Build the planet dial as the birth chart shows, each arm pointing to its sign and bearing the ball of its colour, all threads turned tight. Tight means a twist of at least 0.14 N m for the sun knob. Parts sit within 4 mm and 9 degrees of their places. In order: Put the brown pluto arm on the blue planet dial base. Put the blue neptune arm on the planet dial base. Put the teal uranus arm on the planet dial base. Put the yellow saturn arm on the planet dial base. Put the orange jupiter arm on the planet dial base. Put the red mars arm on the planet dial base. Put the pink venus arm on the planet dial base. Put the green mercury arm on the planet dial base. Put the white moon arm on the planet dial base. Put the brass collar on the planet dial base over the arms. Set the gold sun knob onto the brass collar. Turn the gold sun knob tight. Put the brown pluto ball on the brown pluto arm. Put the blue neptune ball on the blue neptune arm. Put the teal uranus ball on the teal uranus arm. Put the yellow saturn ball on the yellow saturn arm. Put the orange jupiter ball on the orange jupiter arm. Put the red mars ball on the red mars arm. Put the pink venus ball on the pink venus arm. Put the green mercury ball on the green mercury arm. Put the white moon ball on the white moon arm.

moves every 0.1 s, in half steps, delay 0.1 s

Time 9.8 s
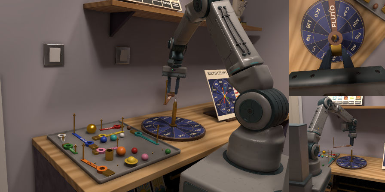C513 R541563545500600500404500529025e554468467

R526510523
hold
hold
hold
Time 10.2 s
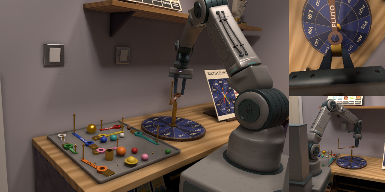C513 R546565550500600500405500530025e555469470

R495510493
R490522490500502500500
R490536492
R495542497
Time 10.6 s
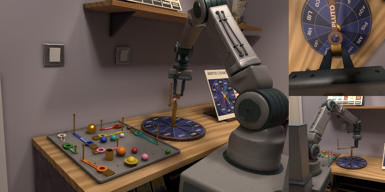C513 R545568549500600500405500531025e554470470

R502552501
R502560501e485522519
R502574501
R502586501
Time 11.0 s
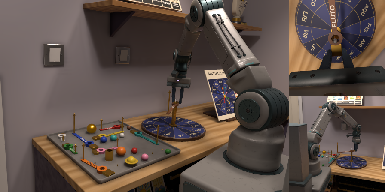C513 R545579548500600500405500531025e551475474

R502590501
R501586503
R501566503
R501544503
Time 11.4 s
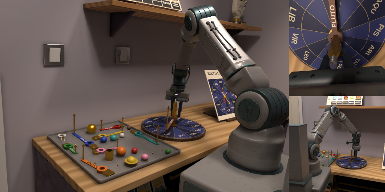C513 R545597548500600499405500531025e549482481

R501520503
hold
R502502501
hold
R502502501503500499514
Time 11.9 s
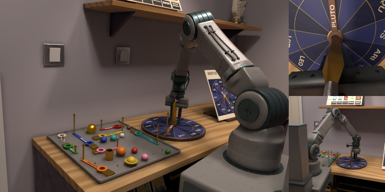C513 R545601548499600499405500531025e549484483

hold
hold
R498498499
hold
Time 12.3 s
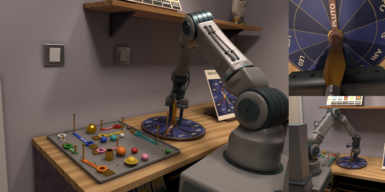C513 R545601548500600500405500531039e549484482

hold
hold
R500470500
R500436500
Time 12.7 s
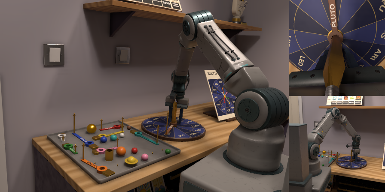C513 R545601548500600500405500531039e549484482

R500398500
R498378499
R500366500
R494370494
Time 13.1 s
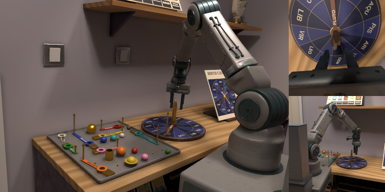C513 R545576548500600500405500531039e552472472

R463404472498496499500
R426444448498490499500
R397476429500480500500
R390492426500472500500
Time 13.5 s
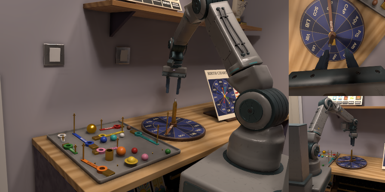C513 R532562539500600500403500524039e551465461

R389500425500466500500
R389506425500462500500
R388508422500462500500
R388510422500462500500
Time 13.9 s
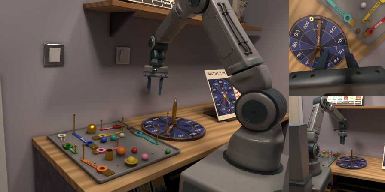C513 R509562523500600501400500499039e546464453

R387514424500460500500
R389518425500460500500
R389522425499462502500
R390524426499462502500
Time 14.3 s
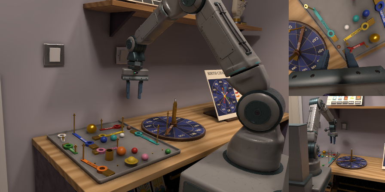C513 R486566507500600500404500471039e538466449

R389530427500460500500e444532481
R392536427500460500500
R392546427500462500500
R399554430500464500500
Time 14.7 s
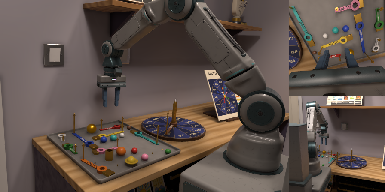C513 R463573492500600500416500446039e526473445

R407572437500470500500
R420584447499478502500
R448582466
R475568484
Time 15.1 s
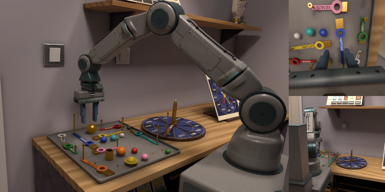C513 R447589481500600500426500433039e514486444

R493538496502500501500
R498514499
hold
hold
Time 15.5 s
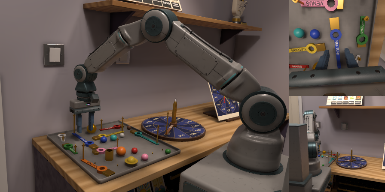C513 R446594480500600501426500433039e512489444

R500526500500500500489
R500550500500498500500
R500558500
R499546502
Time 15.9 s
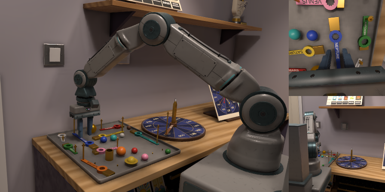C513 R446602480500600500427500432028e510493446

R500526500
R500510500
hold
hold
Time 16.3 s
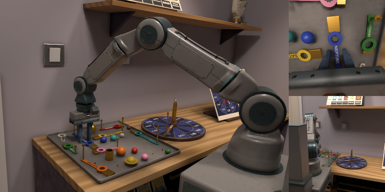C513 R446606480500600500427500432028e509494446

hold
hold
hold
R501500503
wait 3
R500498500500500500472
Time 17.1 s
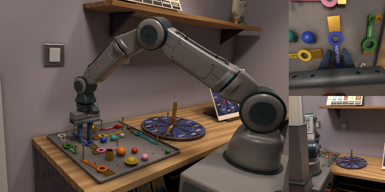C513 R446606480500600500427500432028e509495446

hold
R502500501
hold
hold
hold
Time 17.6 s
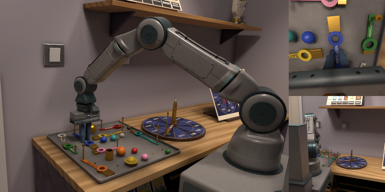C513 R446606480500600500427500432012e509494446

R502472501
R507440504500498500500
R524406515500490500500
R545394527498480499500
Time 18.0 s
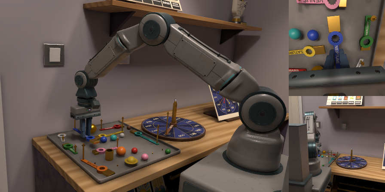C513 R448595481500600501429500430012e513488446

R564398542498470499500
R579412551500464500500
R592428558500460500500
R600438562498460499500
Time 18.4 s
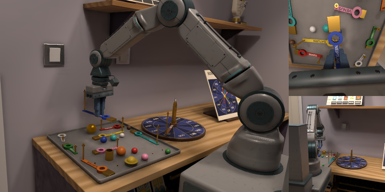C513 R463576492499600501448500415012e528474449

R603450566498460499500
R605460567500458500500
R606466568500458500500
R608472569500460500500
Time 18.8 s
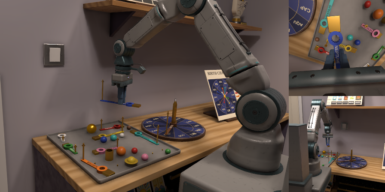C513 R485567506499600500475500403012e543466454

R609478572501460498500
R610482570501458498500
R610486570500460500500
R610490570500462500500
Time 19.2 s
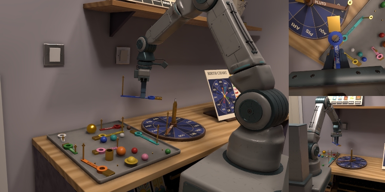C513 R507564520499600500504500400012e555462459

R611496573500468500500
R605502570501476498500
R585510556501488498500
R561514538
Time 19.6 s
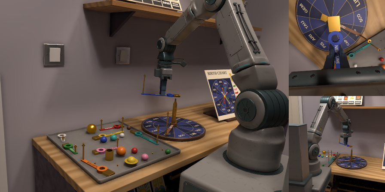C513 R528564534500600500521500402012e564463465

R531510519
R511502506500500500500
hold
hold
hold
